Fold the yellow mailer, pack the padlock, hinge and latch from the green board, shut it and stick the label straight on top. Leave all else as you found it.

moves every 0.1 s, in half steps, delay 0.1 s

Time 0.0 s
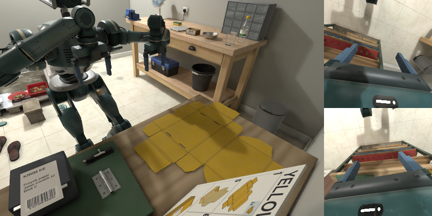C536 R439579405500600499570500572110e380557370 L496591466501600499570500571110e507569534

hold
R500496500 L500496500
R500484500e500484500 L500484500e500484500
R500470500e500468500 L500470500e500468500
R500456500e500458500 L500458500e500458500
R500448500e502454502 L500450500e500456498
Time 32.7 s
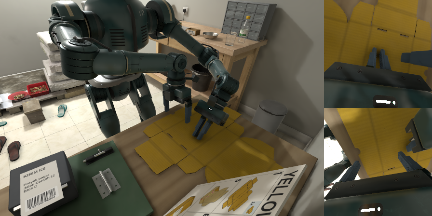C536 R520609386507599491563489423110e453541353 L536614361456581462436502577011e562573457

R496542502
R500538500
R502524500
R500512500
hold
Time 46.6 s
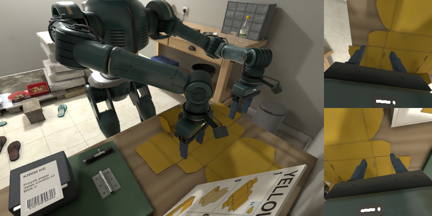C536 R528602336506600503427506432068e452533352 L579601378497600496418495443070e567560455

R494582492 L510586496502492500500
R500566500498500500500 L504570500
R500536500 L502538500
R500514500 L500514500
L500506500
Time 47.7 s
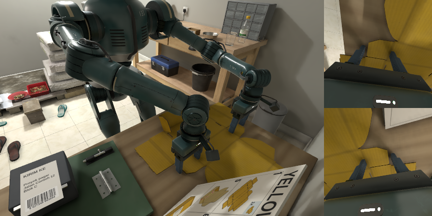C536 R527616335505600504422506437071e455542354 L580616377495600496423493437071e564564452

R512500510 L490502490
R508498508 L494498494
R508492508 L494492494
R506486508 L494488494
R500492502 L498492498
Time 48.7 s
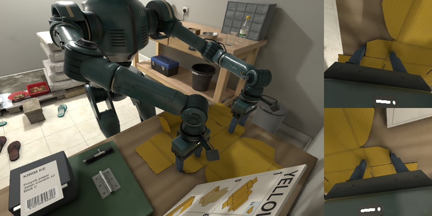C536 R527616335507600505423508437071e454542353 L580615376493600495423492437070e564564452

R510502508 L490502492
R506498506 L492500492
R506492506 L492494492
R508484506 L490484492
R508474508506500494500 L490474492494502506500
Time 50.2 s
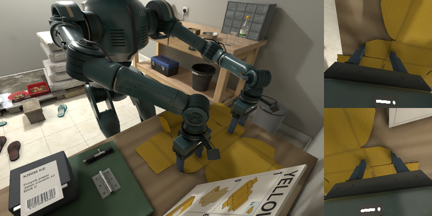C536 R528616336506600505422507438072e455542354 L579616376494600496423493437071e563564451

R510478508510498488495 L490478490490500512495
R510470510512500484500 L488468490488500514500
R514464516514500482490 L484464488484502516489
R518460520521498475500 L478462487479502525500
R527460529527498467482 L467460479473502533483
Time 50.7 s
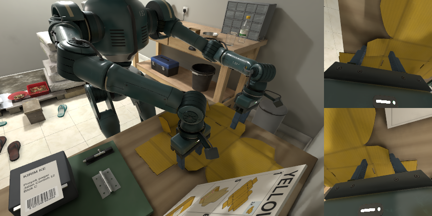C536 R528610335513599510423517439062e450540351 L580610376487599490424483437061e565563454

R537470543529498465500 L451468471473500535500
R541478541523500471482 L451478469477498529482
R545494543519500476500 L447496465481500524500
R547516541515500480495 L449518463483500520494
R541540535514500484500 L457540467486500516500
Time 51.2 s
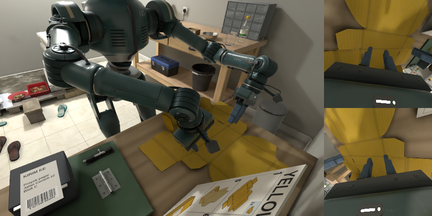C536 R537603345537588530432548444033e445544349 L568603369463588470432452444033e565567456

R531548525510500490500 L469548475490500510500
R516534514504500494500 L482534486
R506512504 L494512496498500502500
hold
hold
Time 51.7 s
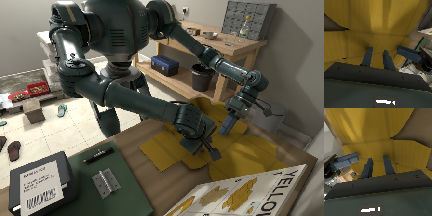C536 R544611350544582536437557448030e449552352 L561611364455582464437442448030e561572455

hold
hold
R498498500 L500498500
R498498502 L498498500
hold
R500500500 L500500502
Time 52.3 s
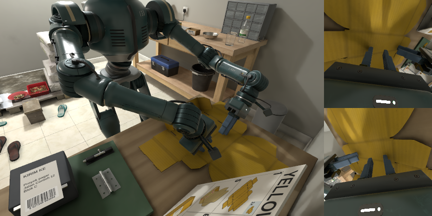C536 R544611351544582536437557448030e448552351 L561611364455582464437442448030e561572455

hold
hold
R500458500 L500456500
R500414500 L500412498
R500392498 L500388498e512462490
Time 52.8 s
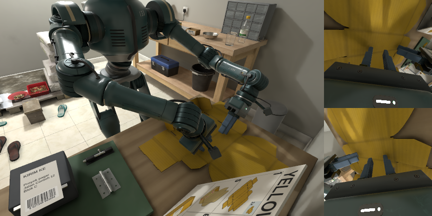C536 R544608351544582536437557448030e448550351 L561608364455582464437442448030e562572455

R498402496500500502512 L498396498502500496506
R486426484490500514500 L502424496505496480500
R469454471477500531526 L504452496509494460510
R457482459465498543500e532436519 L506478496513492446500
R453504453461498549520 L508492494514492440507
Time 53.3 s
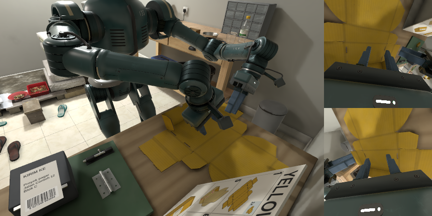C536 R539585346532591526429541442055e450532351 L562584363474591467428459444043e565559452

R455530455465500543500 L510504496514492438500
R465554465473500533500 L510516498515492442500
R478580481484500518500 L506552498509494462500
R492596492 L500588498504498486500
R498602498 L500608500
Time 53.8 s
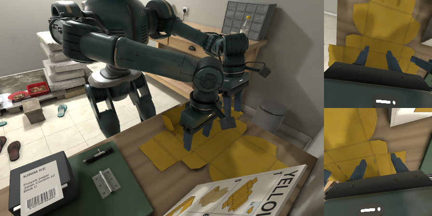C536 R530596338504600503423505437071e456531355 L563589362519595476423499436050e564556448

R500594500500500500500 L500604500
R500566500 L500588502
R502536502 L500568502
R500514502 L500548500
L500530500
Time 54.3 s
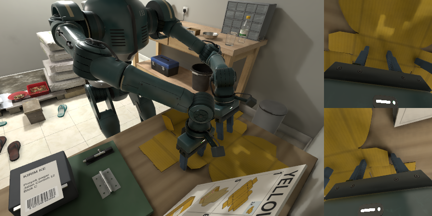C536 R530616337503600503423504437071e458542356 L564613362519595476423500436050e561567450

L500522500
hold
hold
R504500500506500496500
R506496502508500492500
R512498506
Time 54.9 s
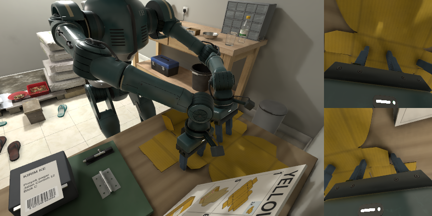C536 R530616337504600503423505436071e458543356 L563615362520595475423500436050e561568451

R514500510
R512500508
R508496504502500500500
R508488504506500496500
R510480506510500490495
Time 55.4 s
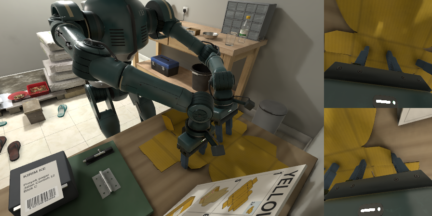C536 R532615338507600505423508437072e458543356 L563615362520595476423500436050e561568451

R510474506512500486500
R514468510512498484491
R516466510517498478500
R522464517525498469484
R531470523525500469500
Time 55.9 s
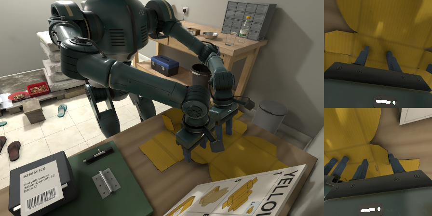C536 R533607340519597515425524438059e452541352 L564615362520595475423500436050e561568451

R545476533523500473482
R551498539519500478500
R551522537516500482495
R543542531512500486500
R533550523510500490500
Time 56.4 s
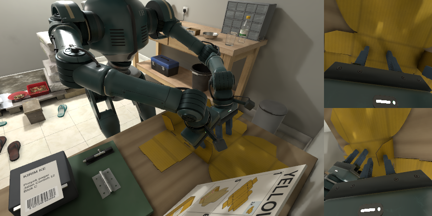C536 R544604349540586533434552446031e451547352 L564615362520595476423500436050e561568451

R518536514506500494500
hold
hold
R500504498
hold
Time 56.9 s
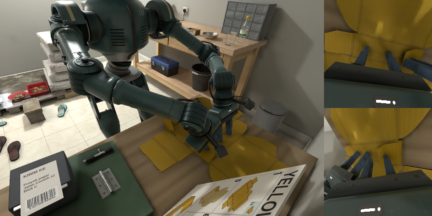C536 R548610352544582537437558448031e453552354 L564615362520595476423500436050e561568451

hold
R502506496
R502508496
hold
hold
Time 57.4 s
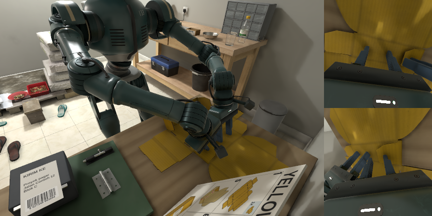C536 R548611352544582537437558448030e453552355 L564615362520595475423500436050e561568451

L500492500
L500468500
L500464498
hold
hold
hold
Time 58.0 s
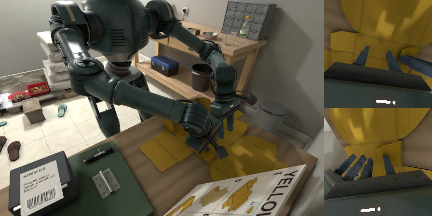C536 R548611352544582537437558448030e454552355 L563610362519595476423500436050e562566450

hold
R488454488 L512454510
R467408479498500502523 L525410523502500502512
R433404478488500512500e441420461 L531406551504500504500e533468531
R402442486477500529540 L532436577510500510525
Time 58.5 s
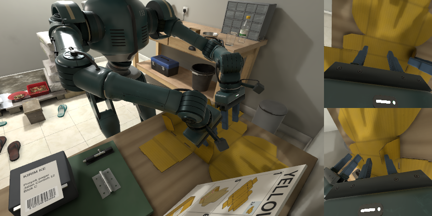C536 R541597349541585534435553446046e446543349 L567596368518596477423500436062e566560454

R378476493469500541539 L535472601516500516500
R366502499465500547540 L531498615518500518530
R374524499465500545540 L527512621520500519500
R394538499469500539537 L527518617520502519521e528494585
R432554500481498524500 L522544597516500518500e520498576
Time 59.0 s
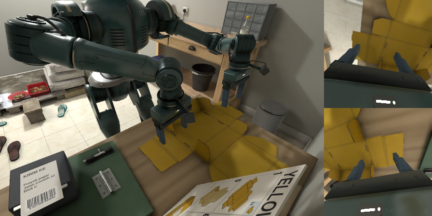C536 R512597347510599508423512437086e433528345 L575593394505599491423498436102e574560469

R468566501 L516572572512500512500
R490572500500500504500 L509592538508500506500
R498570498 L504592512
R500554500 L500570502
R500534502 L498540502
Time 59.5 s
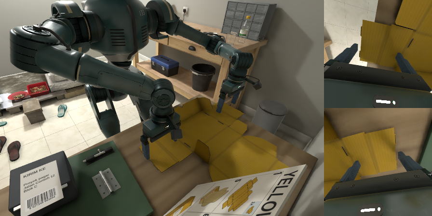C536 R505615347502600502423503437110e434534345 L578615406497600499423497437110e575565482

R500516500 L500514500
hold
hold
R500456500 L502480498
R502404500 L502458496
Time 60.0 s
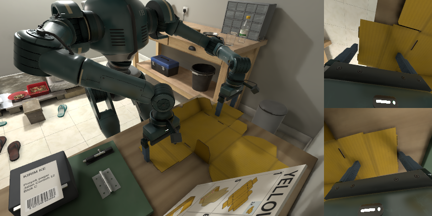C536 R505614347501600502423502437110e433533345 L578615406498600499423497437110e575565483

R508374500 L502446490
R518382504498500498482e500438510 L504452484500500500488
R558418507492500494500 L507468466
R598458512484500490465 L511482448500500502479
R622484513480500487500 L512492438
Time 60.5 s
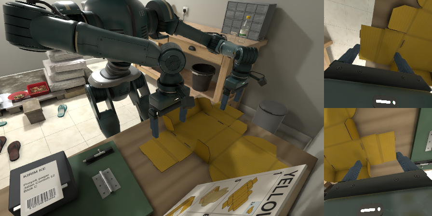C536 R514589348505600498423502437096e434522347 L579605401498600499423497437094e575562478

R628494513480500485465 L512498438498500500485
R628498515480500485500 L512500438498500500500
R622506513480500487477 L512504440498500500492
R594538510484500488500 L511516450
R560574506488500492500 L507528462
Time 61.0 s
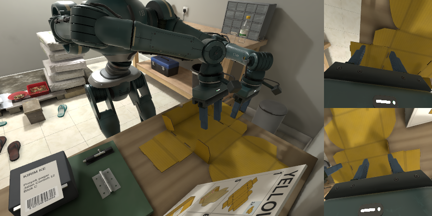C536 R546589352517597480423500437051e460523359 L582605384496600498423496437070e571559461

R530598503494500494500 L505538474
R510604502 L504542484
R500590500 L502538494
R498570498 L500526498
R500548500 L500518498
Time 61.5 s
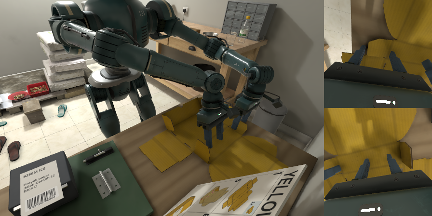C536 R552612353519595477423500437050e469537365 L583614379497600498423496437070e566561454

R500532500 L500514498
R500524500
hold
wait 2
L502500498496500506500
L500496496494500510500
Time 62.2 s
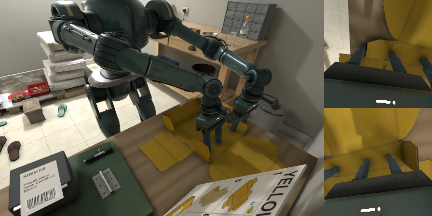C536 R552615353520595476423500437050e470540365 L583616379497600497423496437070e566562453

L494498492496500506500
L488502488
L490502490
L492498492
L492490490496500506500
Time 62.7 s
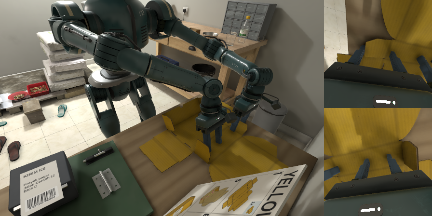C536 R552615353520595476423500437050e469540365 L582615379494600495423492436071e566562454

L492480490490500512496
L492472490488502514500
L488470488486502516491
L486466484481500522500
L477466479475500531483
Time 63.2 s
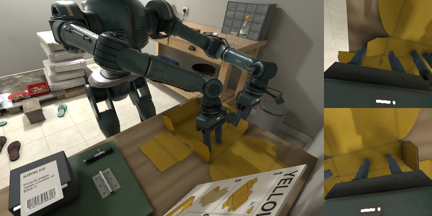C536 R552615353520595476423500437050e469540365 L581608378484598487424480438061e568561457

L469470471475500533500
L459480461479500529482
R498524500 L453500455481500524500
L453522457485500520495
L459542465488500514500
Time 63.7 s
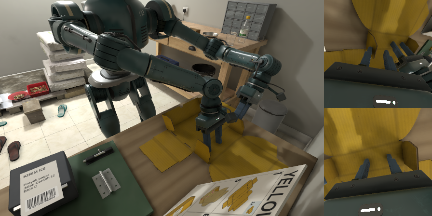C536 R552615353520595476423500437050e469540365 L572602370463588470432452445033e567564457

L469550473492500510500
L486536484494500506500
L496516494
L502504498
hold
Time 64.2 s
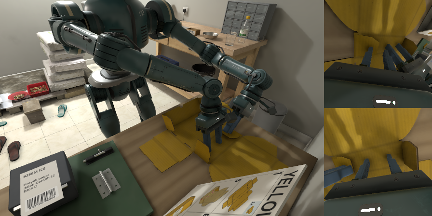C536 R552615353520595476423500437050e469540365 L565610365455582464436442449030e564569455

R498516500 L504496500
R496474498 L514458508
R492424496 L525420521502500500517
R486384492 L529416549510500490500
R472386493502500502520 L526440575517500480540
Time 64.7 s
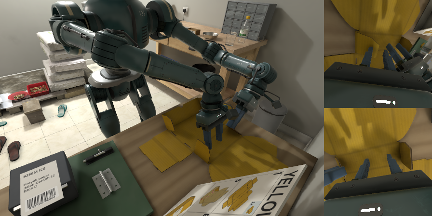C536 R551608352520595476423500437050e468535364 L568602367456582464437443448033e566566457

R436426490510500508500e447442465 L526470595525500469500
R400466489518500514533 L527492607531502465540e528486561
R376492487522500515500 L525510609533502463538
R374502489524500515535 L521522602531500463540
R376510489524500515500 L516536586527500469532
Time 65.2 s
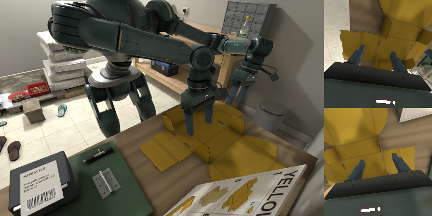C536 R531591349513598486423501437082e451522353 L575594392481597484425475439078e575560473

R382522491522500515519 L512548564521500479500
R414554492516500512500 L507556538512500490500
R450586495508500508500 L504560516
R478602499 L502562506
R492596500 L500558502
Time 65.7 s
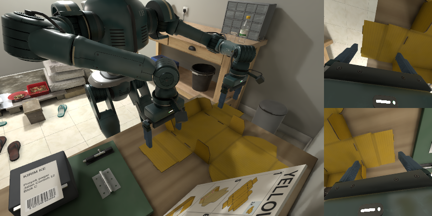C536 R506601347503600502422503437110e432527345 L578606406498600498423497436110e576563482

R498570500 L500542500
R500540500 L500528500
R500516500 L500514500
hold
hold
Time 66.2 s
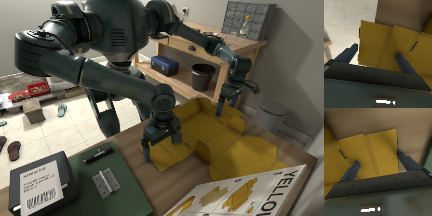C536 R506616347502600501422502437110e434535345 L578616406497600498423497436109e574566482

R500504500504500498500 L498500498498500502500
R502502500504500496500 L496498494498500504500
R508502504504500496500 L492498492
R512502508 L490498490
L494498492
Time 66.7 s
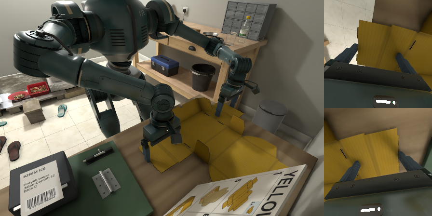C536 R506616347502600503422503438110e434535345 L577616405496600498423495436110e574566482

R512496510 L494494492498502502500
R512482510504498492500 L492482492496502504500
R512466512506498490500 L488466490494500506500
R518448516510498488500e488476498 L480450485490500510500
R522446519512498486500 L478448483488502512500
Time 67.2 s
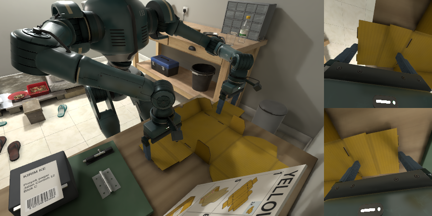C536 R507610348506600505423507437110e432532345 L577609405494600496423493436110e575564482

R506484506506500494500 L494488494494502506500
R486532490498500502500 L514534512502500498500
R484554488496500506500 L516554514506500494500
R494546498496500504500 L506548506504500494500
R504528506 L494528494
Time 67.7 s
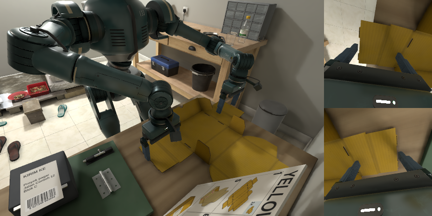C536 R506614347505600504423507437110e432533344 L578614406495600496423494437110e575565483

R510510508 L490512492
R510504508 L492500494
R510500508 L492496494
R512490510506498494500 L492486492498502504500
R512478510508498492495 L490476490494502508493
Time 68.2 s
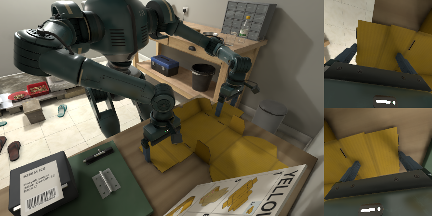C536 R506616347503600502422504437110e434534345 L577615405496600497423495436110e574566482

R512466512508498490500 L486462488490500510500
R516454516510498488483 L478450485488500514482
R516436518514500484500 L467434479486502518500
R523422525517500478473 L455424471483502522475
R525416527519500476500 L451422467481500522500
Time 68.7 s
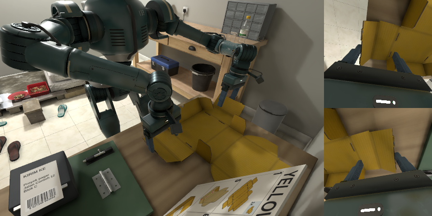C536 R508604349511599510423515438087e429531344 L573602403486599490424483438084e576563483

R529416533521500473475 L445422463479500525478
R541426543525500469500 L433434456479500527500
R553442551527500467482 L429450448477500529483
R563466556523500471500e510516500 L425472442477500529500
R559488551517500478510e522516501 L435490448481500524508
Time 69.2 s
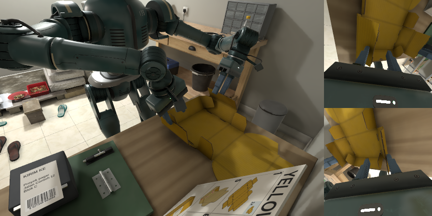C536 R518585360536589529431546444046e423530343 L557585391465589471431454444046e575563479

R508502506502500496500e500502500 L488500490496500504500
R445510455486500516527e476482499 L547506539514500486524
R416524432477500529500 L576522562521500473500
R420532436475498531514 L574534562523500471515
R447496449481494522500 L561504550519500478500
